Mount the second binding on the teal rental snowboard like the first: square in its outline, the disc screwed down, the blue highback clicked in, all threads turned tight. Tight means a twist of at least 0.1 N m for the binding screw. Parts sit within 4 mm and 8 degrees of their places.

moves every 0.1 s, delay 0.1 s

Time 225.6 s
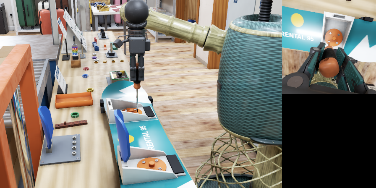C522 R495590521500600500493500600030e493554639

R501501500
R501503500
R500506500
R500508500500503500500
R500506500500522500500
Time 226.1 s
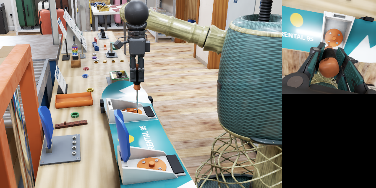C522 R495592521500600500494500600030e493555640

R501505500500542500500
R501505500501550500500e504487502
R501505500501552500500
R500505500501552500500
R500505500501553500500
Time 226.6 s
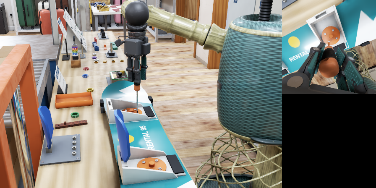C522 R496592521500600500560500580030e495548641

R500505500501553500500e506484501
R500505500501552500500
R500505500501553500500
R501505499501553500500
R501505499501553501500e509479498
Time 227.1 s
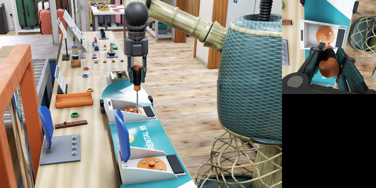C522 R496592521500600499599499484030e501534641

R500505500501552500500e509481498
R500505500501553500500e510479497
R500505500501553500500e511477496
R501505499501552500500e512476495
R500505499501552500500e513475493
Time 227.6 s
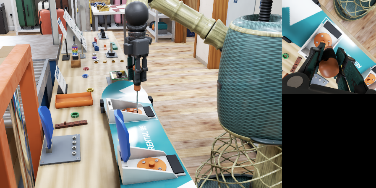C522 R496592521500600499541499409030e507522640

R500505499501553500500e514475493
R500505500501553500500e514476492
R500505500501553500500e516475492
R500505500501552500500e517474490
R500505500501552500500e518473488
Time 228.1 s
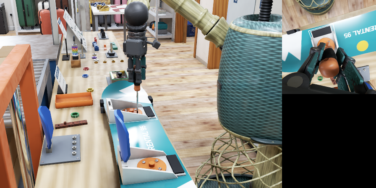C522 R496592521500600499446500416030e515508636

R500505500501553500500e519472486
R500505500501553500500e521472485
R500505500501549500500e521474484
R500505500501531500500e514484488
R500505500501511500500e505495494
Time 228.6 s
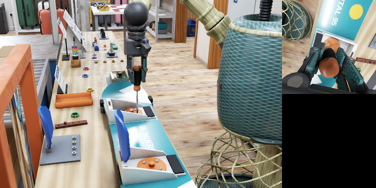C522 R496592521500600499401500487030e524496631

R500505501501503500500e500500497
hold
hold
R500499500501497500500
R500494500501490500500
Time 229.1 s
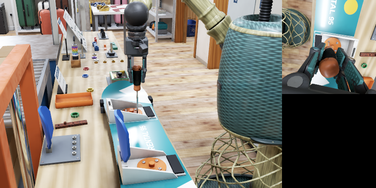C522 R496592521500600499400500495030e526495630

R500494500501473500500
R501497500500457500500
R500500500499450499500
R500500500499448499500
R500499500500448500500e479529511
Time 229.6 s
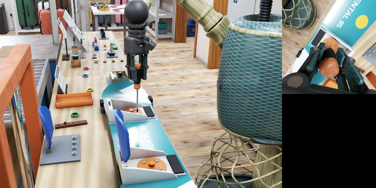C522 R496591521500600500425500434030e517506636

R500499500500449500500
R500501500500449500500
R500501500499448499500
R501500500499448499500e484528506
R500500500500449500500
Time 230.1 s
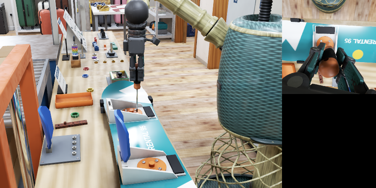C522 R496590521500600500514500401030e508520640

R500500500500449500500
R501499499500448500500e487525502
R500500500500448500500
R500501500500449499500
R501500499500448499500
